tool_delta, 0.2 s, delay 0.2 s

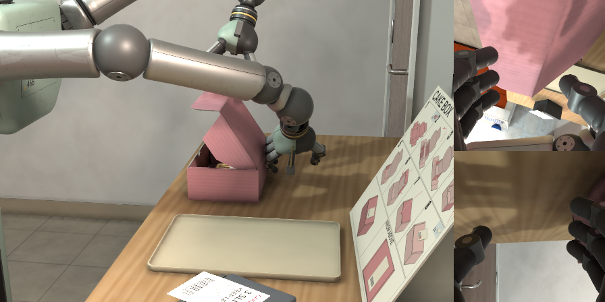R 148 462 1384, 8 71 70, -99 1 11, 72, tips 0 -45 145, 23 44 147, 0 45 146, -23 44 147. L -9 283 1372, -27 84 -46, 96 25 -12, 56, tips 0 38 145, 23 -36 147, 0 -36 147, -23 -36 146. Base. Camera 508, 0 30 95, 100 2 0

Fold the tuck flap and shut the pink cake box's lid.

R501500500500500500501t500500500i500500500m500500500r500500500 L500502500500500500501t500500500i500500500m500500500r500500500 B500500500
